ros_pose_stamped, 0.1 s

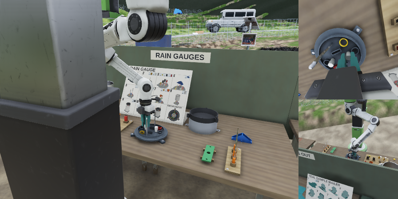R 596 117 49, 0 0 -100, 32 95 0, 17. Base. Camera -340 -272 548, 88 35 -33, 36 -93 0
pose: {position: {x: 0.5957, y: 0.1167, z: 0.0492}, orientation: {x: 0.164, y: 0.987, z: -0.001, w: 0.002}}
gripper: {position: 0.0167}
base: {forward: 0.0000, left: 0.0000, turn_left: 0.000}

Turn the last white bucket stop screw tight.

pose: {position: {x: 0.5957, y: 0.1168, z: 0.0489}, orientation: {x: 0.179, y: 0.984, z: -0.001, w: 0.001}}
gripper: {position: 0.0266}
